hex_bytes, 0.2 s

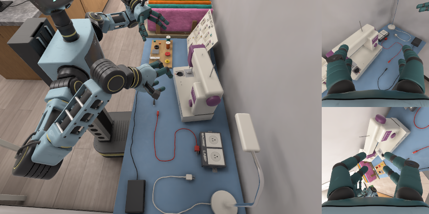R -1 408 378, 60 61 51, -49 79 -37, 37, tips 19 -27 130, 19 26 130, -19 26 130, -19 -26 130. L -34 419 707, 59 50 -63, -74 2 -68, 112, tips 19 66 131, 19 -66 131, -19 -66 131, -19 66 131. Base. Camera 867, -2 84 54, 100 2 0

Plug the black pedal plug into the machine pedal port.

7E487A93E8416C3AAC8EB8007D58058008458058008458058007B0805800800800800800800000800800800800800800800800800800800800800800800
